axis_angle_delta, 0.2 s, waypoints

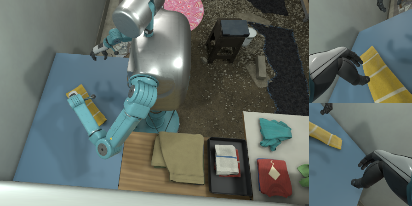R 396 -191 124, 14 3 -99, 97 21 15, 46, tips 15 16 124, 21 78 125, 4 77 125. L 455 135 125, 1 0 -100, -74 67 -1, 46, tips 15 -16 124, 21 -77 125, 4 -77 125. Base. Camera -14 579 1213, 2 -40 -92, -100 -8 2

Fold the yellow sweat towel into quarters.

right position: 0.0 0.0 0.0; thumb: 0.0 0.0 0.0; index: 0.0 0.0 0.1; middle: 0.0 0.0 0.0
left position: 0.1 -0.2 -0.7; rotation: 0.00 0.06 -1.00 0.3; gripper: 5.5; thumb: 0.0 0.7 0.0; index: 0.0 -0.6 0.0; middle: 0.0 -0.6 0.0
base: 0.0 0.0 0.0
